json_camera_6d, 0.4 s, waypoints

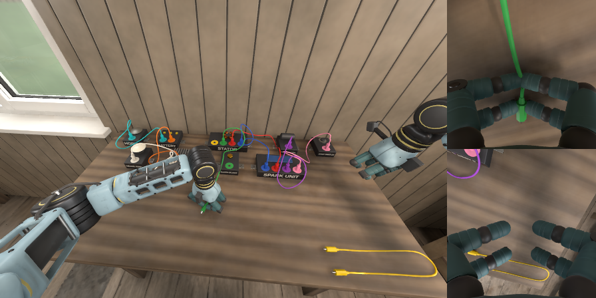R 411 69 491, -5 61 79, 96 -17 20, 22, tips 19 -19 109, 19 19 109, -19 19 109, -19 -20 109. L -52 191 586, 1 71 70, 90 30 -32, 0, tips 19 4 106, 19 -6 106, -19 -11 106, -19 11 106. Base. Camera 528, 0 -74 -68
{"right": {"position": [0.411, 0.069, 0.491], "rotation": [-0.258, -0.771, 0.582, 0.965, -0.175, 0.196], "gripper": 0.022, "thumb": [0.019, -0.019, 0.109], "index": [0.019, 0.019, 0.109], "middle": [-0.019, 0.019, 0.109], "ring": [-0.019, -0.020, 0.109]}, "left": {"position": [-0.052, 0.191, 0.586], "rotation": [0.443, -0.633, 0.635, 0.896, 0.302, -0.324], "gripper": 0.000, "thumb": [0.019, 0.004, 0.106], "index": [0.019, -0.006, 0.106], "middle": [-0.019, -0.011, 0.106], "ring": [-0.019, 0.011, 0.106]}, "base": [0.000, 0.000, 0.000]}

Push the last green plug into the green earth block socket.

{"right": {"position": [0.410, 0.068, 0.491], "rotation": [-0.258, -0.771, 0.583, 0.965, -0.175, 0.196], "gripper": 0.022, "thumb": [0.019, -0.020, 0.109], "index": [0.019, 0.019, 0.109], "middle": [-0.019, 0.019, 0.109], "ring": [-0.019, -0.019, 0.110]}, "left": {"position": [-0.052, 0.181, 0.577], "rotation": [0.437, -0.634, 0.638, 0.899, 0.296, -0.322], "gripper": 0.000, "thumb": [0.019, -0.009, 0.094], "index": [0.019, 0.014, 0.085], "middle": [-0.019, 0.010, 0.086], "ring": [-0.019, -0.010, 0.087]}, "base": [0.000, 0.000, 0.000]}
